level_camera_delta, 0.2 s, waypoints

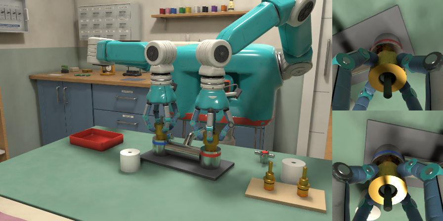R -14 247 848, 0 100 0, 35 0 -94, 34, tips 0 -23 122, 24 0 122, 0 24 122, -24 0 122. L 117 245 756, 0 100 -1, 97 -1 -23, 34, tips 0 23 122, 24 0 122, 0 -24 122, -24 0 122. Base. Camera 338, 0 23 97, 100 0 0

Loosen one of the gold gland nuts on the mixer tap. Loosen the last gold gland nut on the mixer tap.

R501498499500499500485t500531479i459500467m500458467r542500467 L499498500500499500485t500469479i460500467m500541468r541500468 B500500500
